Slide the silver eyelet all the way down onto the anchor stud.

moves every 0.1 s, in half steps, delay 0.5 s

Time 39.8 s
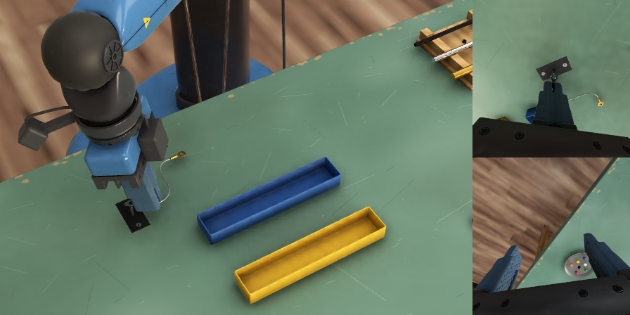C549 R398646399500600500596500474094e408605476 L473678389517599498511500599002e497614462

L500504500
L500506500
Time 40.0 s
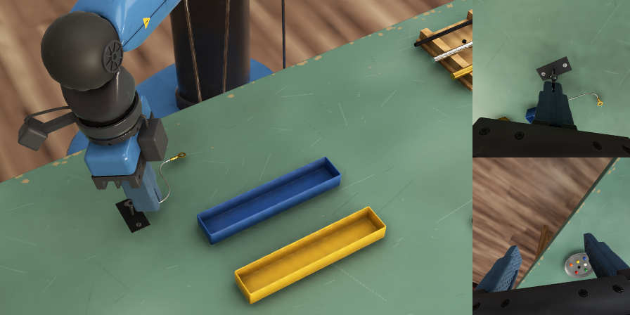C549 R398647398500600500596500474094e408605476 L473678389517599498511500599002e497614462

L500504500
L500504500
hold
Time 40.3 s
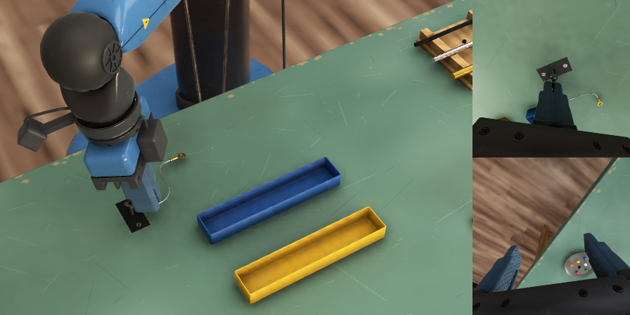C549 R398647398500600500596500474094e408605476 L473678389517599499511500599002e497614462

hold
L500500500
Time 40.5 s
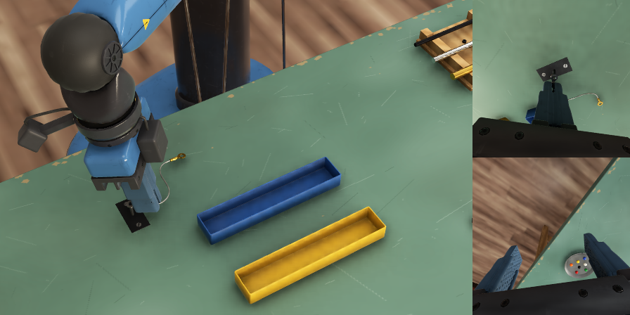C549 R398647398500600500596500474094e408605476 L473678389517599499511500599002e497613462

hold
hold
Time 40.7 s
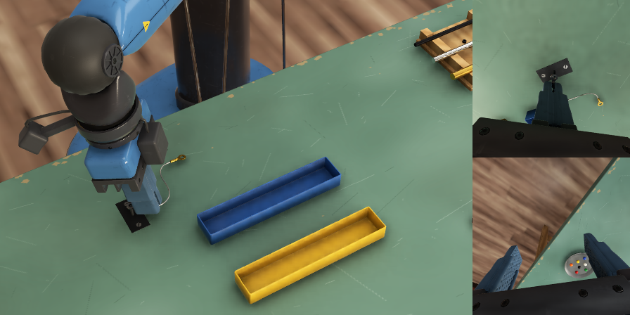C549 R398647398500600500596500474094e408605476 L473679389517599499511500599002e497613462

L500504500
L500510500
